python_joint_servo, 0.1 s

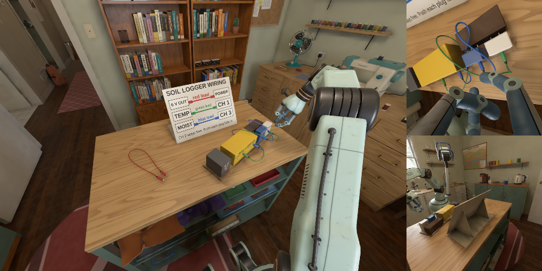R joints 59 40 57 34 86 70, 398 -451 967, 29 31 -91, -63 -65 -42, 29, tips 0 29 102, 17 9 147, -17 9 147. Torso joints 155. Base. Camera 54 167 1413, 65 -38 -66, -51 -86 0
arm.servo_j([1.027, 0.696, 0.988, 0.586, 1.502, 1.227])
arm.gripper.move(0.029)
arm.move_thumb(0.000, 0.029, 0.102)
arm.move_index(0.017, 0.009, 0.147)
arm.move_middle(-0.017, 0.009, 0.147)
torso.move(0.155)
base.move(0.000, 0.000, 0.000)

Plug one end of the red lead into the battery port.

arm.servo_j([0.936, 0.637, 1.046, 0.533, 1.575, 1.012])
arm.gripper.move(0.028)
arm.move_thumb(0.000, 0.028, 0.102)
